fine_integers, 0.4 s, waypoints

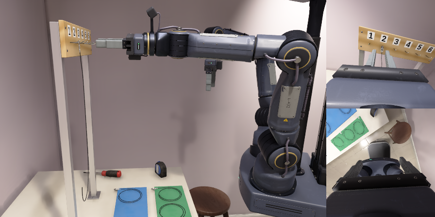R 337 -54 1232, 0 0 -100, 0 -100 0, 110. L 583 430 1409, 91 42 0, 42 -90 14, 26. Camera 175 1049 1395, 32 -92 -24, -94 -34 1
33679,-5438,123249,31405,-1,-30,11000,58319,43046,140871,-19959,-5929,-20649,2643

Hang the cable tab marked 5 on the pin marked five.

33588,-5497,123283,31411,0,-14,11000,63865,44668,139838,-20019,-6469,-20902,2642
